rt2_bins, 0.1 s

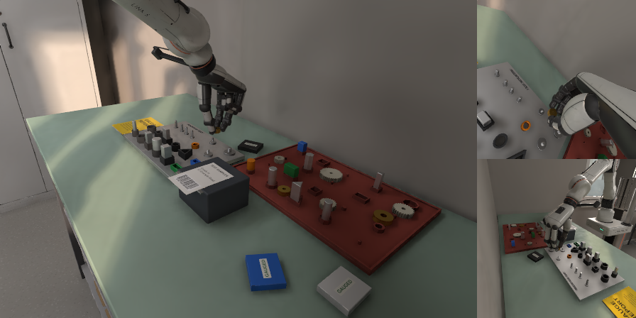R 741 343 81, 0 -1 -100, 95 30 -1, 15, tips 21 47 176, 34 84 177, 9 82 177, -14 61 80, -31 59 72. Base. Camera 278 -319 394, 57 68 -46, 78 -63 3

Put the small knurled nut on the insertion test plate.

0 127 132 123 128 128 130 255 128 128 128 128 128 128 128 128 128 128 128 128 128 128 128 128 128 128
